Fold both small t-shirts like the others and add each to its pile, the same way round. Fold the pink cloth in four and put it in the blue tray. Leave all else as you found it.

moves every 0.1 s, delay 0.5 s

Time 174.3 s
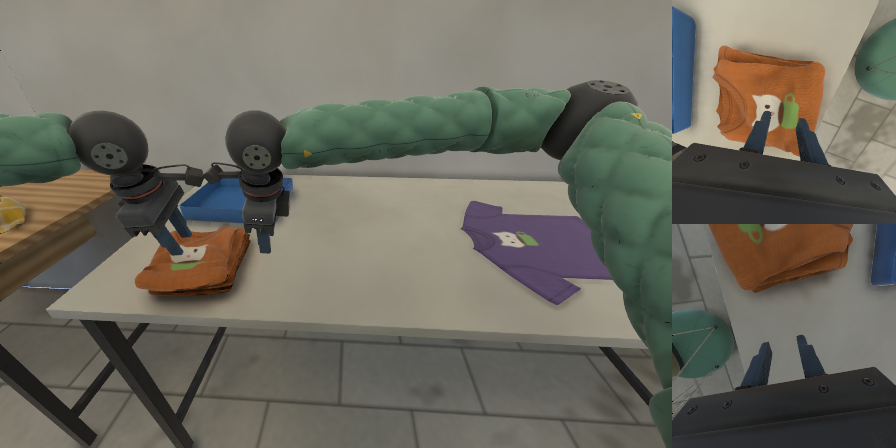C532 R466581358489597520497479598036e598522354 L423582357507597522501521402036e318522272

R542499511497502499500e532509485 L523499513498501501500e523491529
R542501511498501498500e530511485 L523500513498500501500e523493529
R542501511498501498500e529511485 L523501514498500501500e524494529
R542501511497501499500e529510484 L523501513497501500500e524495528
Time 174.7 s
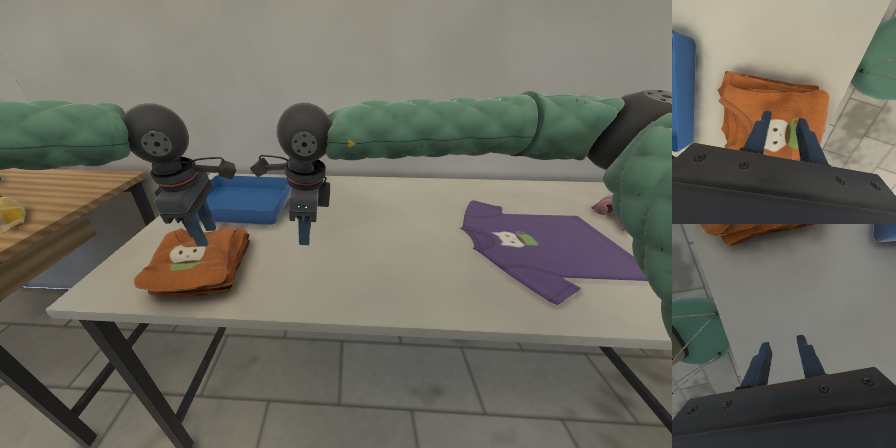C532 R487581364493599514498486599036e619526346 L434582364504599514499514401036e329513289

R543501511497501499500 L523501513497501500500
R542502511498501499500 L523502513498500501500
R542502511498501499500 L524502513498500501500
R542502511498501499500 L524502514498501501500
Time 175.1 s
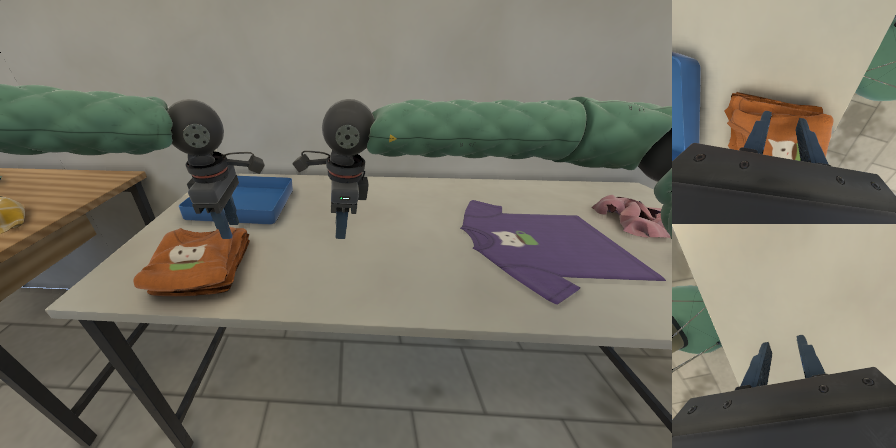C532 R505582370496599510500490600036e633528339 L444582370503599510498510401036e338509300

R542502511498501498500e521507482 L523503513498501501500e527499526
R543503511498501498500e520506482 L523503513498500501500e528499525
R537503509498501499500 L520502512498500500500e524502522
R532502508498501499500 L517502510
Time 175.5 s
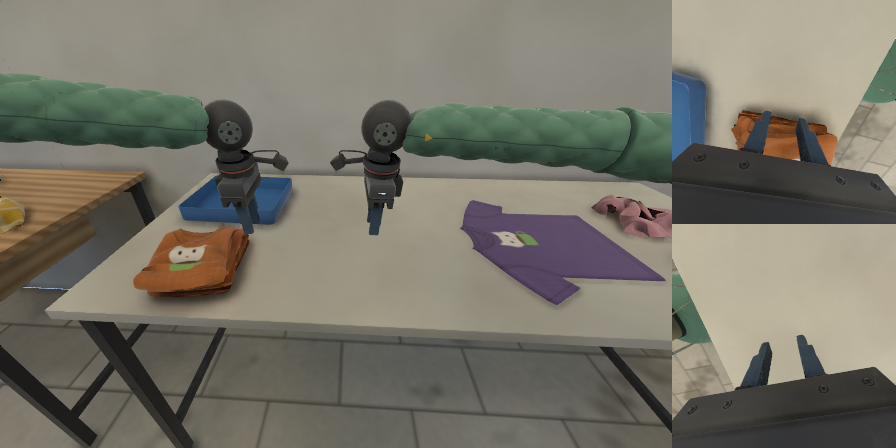C532 R524583375497600506502494600036e646533330 L454583376502600506498506400036e348507310

R524501506 L513502507499501500500
R517500504499500499500 L509501505
R510500502 L505500502
R503499500 L501500500500500500500
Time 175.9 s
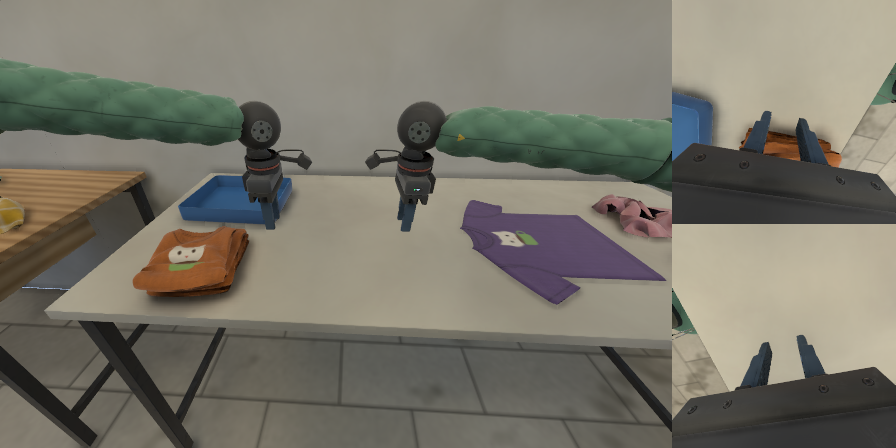C532 R542585380499600502503498600036e656535320 L464585383500600502497502400036e358505319

hold
R499498499 L499499499
hold
hold
